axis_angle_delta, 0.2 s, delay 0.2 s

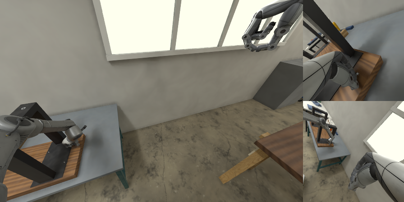R 474 -335 1423, 0 0 -100, 64 76 0, 0, tips 19 43 122, 20 56 123, 7 47 74, -11 45 65. L 593 595 709, 0 0 -100, -17 -99 0, 0, tips 19 -44 122, 19 -58 124, 7 -47 74, -11 -44 66. Base. Head -2 37. Camera 142 -3 1489, 79 -3 -61, -4 -100 0

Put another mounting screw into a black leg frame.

right position: 0.0 0.0 0.0; thumb: 0.0 0.3 0.0; index: 0.1 -0.2 -0.1; middle: 0.0 0.0 0.0; ring: 0.0 0.0 0.0
left position: 0.0 0.0 1.3; thumb: 0.0 -0.3 -0.1; index: 0.0 0.4 -0.2; middle: 0.0 0.0 -0.1; ring: 0.0 0.0 -0.1
base: 0.0 0.0 0.0
